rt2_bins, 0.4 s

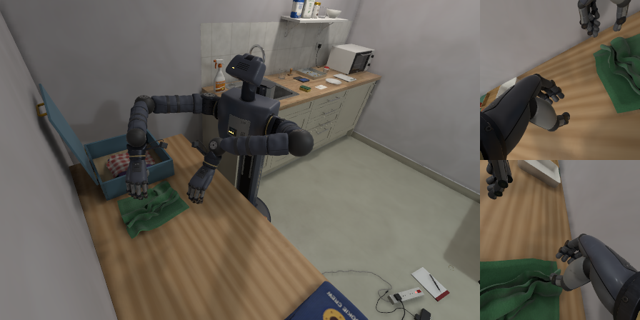R 629 -130 979, 0 0 -100, 75 66 0, 34, tips 15 23 124, 21 71 125, 4 72 125, -13 72 121, -27 74 109. L 522 56 981, 1 -1 -100, -100 4 -1, 32, tips 15 -25 124, 21 -71 125, 4 -72 125, -13 -72 122, -28 -74 109. Base. Camera 1021 483 1690, -70 -35 -62, -51 86 9

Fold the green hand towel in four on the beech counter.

0 157 128 106 129 126 108 164 128 128 128 128 128 128 128 128 128 128 128 128 128 128 128 119 92 106 129 127 144 165 128 135 130 128 125 129 128 127 129 128 128 128 128 128 128 128 128 128
